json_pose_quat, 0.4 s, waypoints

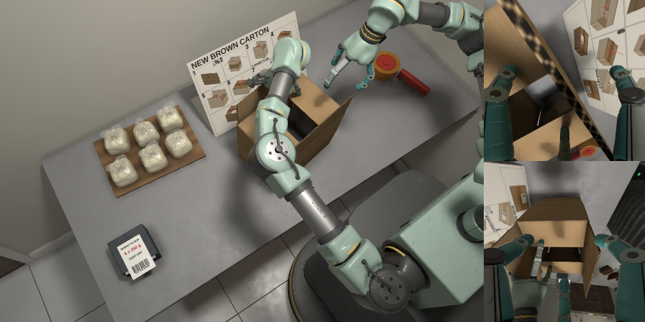R 519 -114 346, 5 30 -95, -89 44 10, 103, tips 0 -60 147, 51 29 147, -51 30 147. L 627 38 246, 16 3 -99, 98 12 16, 142, tips 0 82 146, 72 -40 146, -72 -41 147. Base. Camera 155 504 1252, 32 -24 -92, -59 -81 0
{"right": {"position": [0.519, -0.114, 0.346], "rotation": [0.099, -0.515, 0.843, 0.118], "gripper": 0.103, "thumb": [0.000, -0.060, 0.147], "index": [0.051, 0.029, 0.147], "middle": [-0.051, 0.030, 0.147]}, "left": {"position": [0.627, 0.038, 0.246], "rotation": [0.052, 0.662, 0.745, 0.063], "gripper": 0.142, "thumb": [0.000, 0.082, 0.146], "index": [0.072, -0.040, 0.146], "middle": [-0.072, -0.041, 0.147]}, "base": [0.000, 0.000, 0.000]}

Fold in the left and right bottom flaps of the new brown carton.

{"right": {"position": [0.497, -0.107, 0.359], "rotation": [0.121, -0.481, 0.865, 0.082], "index": [0.052, 0.030, 0.147]}, "left": {"position": [0.626, 0.038, 0.243], "rotation": [0.053, 0.660, 0.746, 0.066], "thumb": [0.000, 0.082, 0.147], "index": [0.069, -0.042, 0.147], "middle": [-0.071, -0.040, 0.147]}}
